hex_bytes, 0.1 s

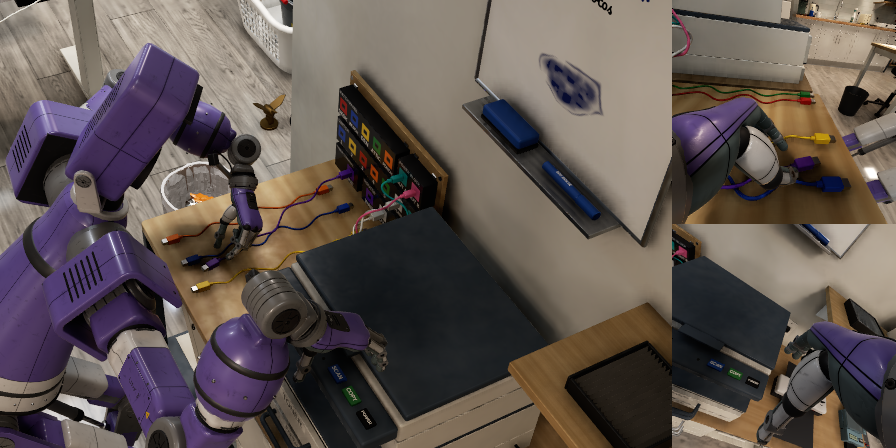R 54 1216 917, 0 100 0, 92 0 38, 96, tips 15 -12 123, 21 106 124, 4 106 125, -13 107 122. L -173 1641 1543, -49 77 -42, -65 0 76, 15, tips 15 -26 124, 15 -68 126, 6 -44 74, -10 -40 66. Base. Camera 1675, 3 71 70, 100 -4 0

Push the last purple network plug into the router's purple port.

80080080080080080000080080080080080080080080080080080080080D800854800800800D95800800800800800800800800800800800800800800800
